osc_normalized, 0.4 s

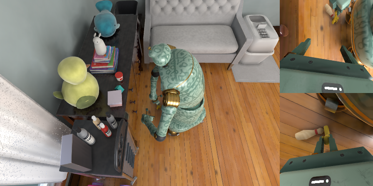R 272 -137 130, -28 -8 -96, -57 82 10, 17. L 368 102 286, -10 -55 -83, -98 21 -1, 100. Camera 318 780 1833, 9 -53 -84, -100 -7 -6

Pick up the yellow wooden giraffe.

[0.018, -0.009, 0.003, -0.031, -0.022, 0.019, 1.00, 0.000, 0.000, 0.000, 0.000, 0.000, 0.000, -0.81]
